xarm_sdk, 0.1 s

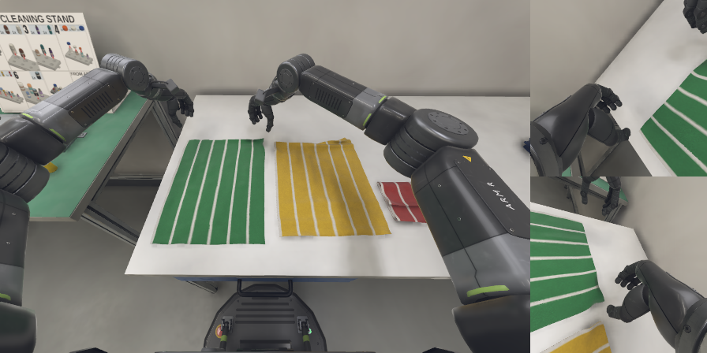R 654 13 881, -1 0 -100, 71 71 -1, 47, tips 15 15 124, 21 77 126, 4 77 125, -13 78 122, -28 81 109. L 681 280 883, -1 0 -100, -95 31 1, 47, tips 15 -16 124, 21 -78 125, 4 -78 125, -13 -78 122, -28 -80 110. Base. Head 0 47. Camera 130 2 1296, 59 0 -81, 0 -100 0
right.set_servo_cartesian([654.0, 13.2, 880.6, -179.6, -0.6, 135.2])
right.set_gripper_position(416)
right.move_thumb(14.6, 15.5, 124.4)
right.move_index(20.7, 77.4, 125.7)
right.move_middle(4.0, 77.4, 125.4)
right.move_ring(-12.7, 78.2, 121.6)
right.move_little(-27.8, 80.5, 109.1)
left.set_servo_cartesian([681.4, 279.6, 882.7, 179.3, -0.3, -108.0])
left.set_gripper_position(415)
left.move_thumb(15.0, -16.0, 124.3)
left.move_index(21.1, -77.8, 125.0)
left.move_middle(4.2, -78.0, 125.4)
left.move_ring(-12.8, -78.4, 121.6)
left.move_little(-28.0, -80.1, 109.6)
base.move(0.0, 0.0, 0.0)
head.move(0.0, 47.0)

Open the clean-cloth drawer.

right.set_servo_cartesian([654.3, 13.1, 883.3, -179.8, -0.3, 134.9])
right.set_gripper_position(417)
right.move_thumb(14.7, 15.3, 124.2)
right.move_index(20.7, 77.2, 125.7)
right.move_ring(-12.9, 78.5, 121.7)
right.move_little(-28.0, 80.6, 109.5)
left.set_servo_cartesian([681.8, 279.6, 885.1, 180.2, 0.0, -108.0])
left.move_thumb(15.3, -16.2, 124.7)
left.move_index(21.0, -78.2, 125.7)
left.move_middle(3.8, -78.0, 124.8)
left.move_ring(-12.8, -78.5, 121.5)
left.move_little(-28.0, -80.3, 109.6)
base.move(0.0, 0.1, 0.0)
